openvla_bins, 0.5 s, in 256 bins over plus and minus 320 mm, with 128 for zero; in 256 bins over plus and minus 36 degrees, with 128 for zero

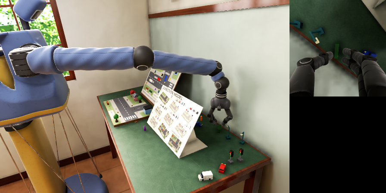R 467 158 1131, 13 88 45, -87 -12 49, 27, tips 0 -25 176, 15 24 178, -15 24 179. Base. Camera 702, -10 -91 -39

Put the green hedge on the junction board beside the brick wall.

130 133 130 127 131 129 45 128 128 128 128 128 128 128 128 128 128 128 128
